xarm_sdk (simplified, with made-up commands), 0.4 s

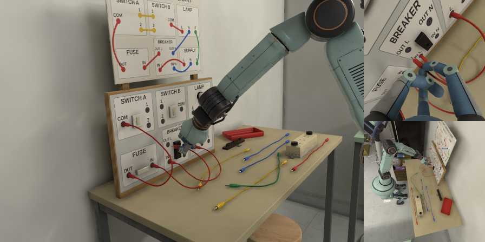R 556 94 122, 70 -19 -69, -71 -18 -68, 11, tips 0 26 99, 8 0 142, -7 0 142. Base. Camera -84 804 425, 65 -73 -21, -75 -66 -6
arm.set_servo_cartesian([556.4, 93.6, 121.8, -135.3, -15.1, -90.2])
arm.set_gripper_position(68)
arm.move_thumb(0.0, 26.2, 99.5)
arm.move_index(7.6, 0.4, 141.6)
arm.move_middle(-7.4, 0.0, 141.7)
base.move(0.0, 0.0, 0.0)

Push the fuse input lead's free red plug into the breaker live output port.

arm.set_servo_cartesian([564.0, 94.1, 122.3, -134.5, -15.0, -90.3])
arm.set_gripper_position(53)
arm.move_thumb(0.0, 26.1, 99.6)
arm.move_index(-4.9, -0.9, 135.2)
arm.move_middle(6.1, -1.2, 134.4)
